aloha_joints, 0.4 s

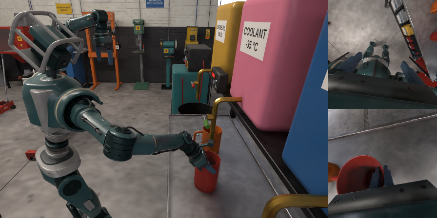R joints 67 96 -88 99 -133 45 -111, 418 -639 139, 49 -45 -75, -67 -74 1, 9. L joints 153 10 -99 82 -29 102 -107, 288 -13 542, 0 0 -100, 0 -100 0, 110. Torso joints 485. Camera -202 -979 744, 63 66 -42, 73 -69 0
[2.664, 0.172, -1.733, 1.426, -0.508, 1.772, -1.864, 1.00, 1.162, 1.680, -1.541, 1.728, -2.324, 0.787, -1.930, 0.09, 0.485]

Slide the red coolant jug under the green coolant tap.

[2.664, 0.171, -1.733, 1.425, -0.508, 1.772, -1.864, 1.00, 1.155, 1.665, -1.547, 1.718, -2.338, 0.780, -1.910, 0.00, 0.485]
